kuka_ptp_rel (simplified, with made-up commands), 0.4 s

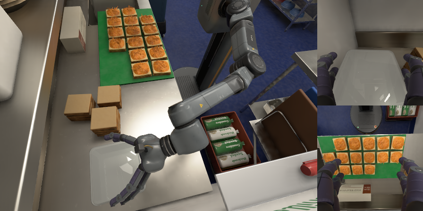R joints 140 16 -101 87 137 -98 -21, 531 56 372, 0 0 -100, 0 100 0, 151, tips 22 -87 176, 22 87 176, -22 87 176, -22 -87 176. L joints 61 75 -42 56 98 -43 59, 763 840 199, 89 7 -44, 5 -100 -5, 151, tips 22 97 171, 22 -96 171, -22 -99 170, -22 99 170. Torso joints 588. Camera 669 932 731, -15 -47 -87, -98 21 6

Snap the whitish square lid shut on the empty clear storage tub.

L: PTP_REL {A1 1.93, A2 -2.38, A3 0.24, A4 -3.73, A5 -0.89, A6 -1.85, A7 -1.56}
L: SET_middle({middle_x 0.0, middle_y 2.1, middle_z 0.1})
L: SET_ring({ring_x 0.0, ring_y -2.0, ring_z 0.1})
